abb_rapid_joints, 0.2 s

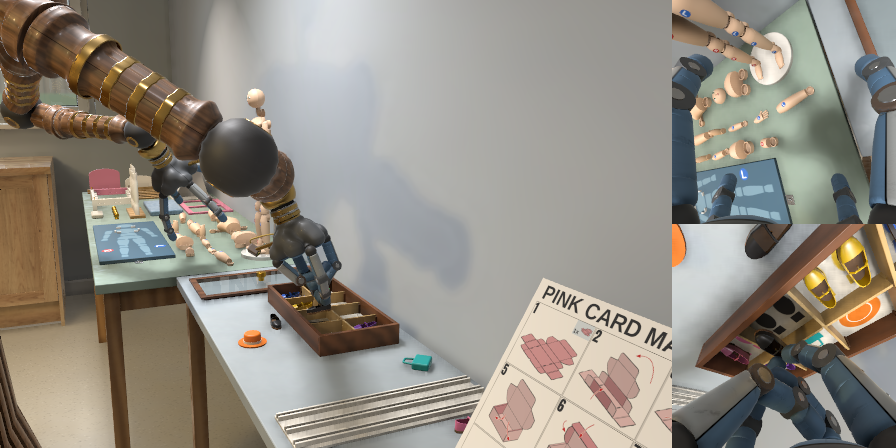R joints 36 61 -108 107 34 -88 74, 641 -93 76, 36 -17 -92, 93 13 34, 0, tips 0 35 114, 10 0 178, 0 -8 139, -10 0 179. L joints 107 69 -129 144 8 -81 165, 447 467 180, 52 35 -78, 45 -89 -10, 195, tips 0 110 179, 110 0 179, 0 -110 179, -110 0 179. Torso joints 460. Base. Camera 278 -1301 500, 30 93 -21, 95 -31 0
T_ROB_R: MoveAbsJ [36.0,61.2,-108.3,106.5,34.2,-88.3,73.5], vmax, fine, tool0;
T_ROB_R: g_MoveTo 0.0;
T_ROB_R: Set_thumb [0.0,34.8,114.4];
T_ROB_R: Set_index [9.5,0.0,178.4];
T_ROB_R: Set_middle [-0.2,-7.8,139.1];
T_ROB_R: Set_ring [-10.2,0.1,178.6];
T_ROB_L: MoveAbsJ [107.1,69.0,-129.2,144.2,7.7,-81.3,165.1], vmax, fine, tool0;
T_ROB_L: g_MoveTo 195.4;
T_ROB_L: Set_thumb [0.0,109.7,178.8];
T_ROB_L: Set_index [109.8,0.0,178.8];
T_ROB_L: Set_middle [0.0,-109.8,178.8];
T_ROB_L: Set_ring [-109.8,0.0,178.8];
Set_torso [460.3];
Set_base [0.0,0.0,0.0];

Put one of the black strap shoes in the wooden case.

T_ROB_R: MoveAbsJ [36.1,60.6,-108.9,105.2,34.0,-87.1,72.5], vmax, fine, tool0;
T_ROB_R: Set_thumb [0.0,33.7,121.2];
T_ROB_R: Set_index [3.7,0.0,174.8];
T_ROB_R: Set_middle [-0.1,-15.8,127.8];
T_ROB_R: Set_ring [-4.1,0.0,175.0];
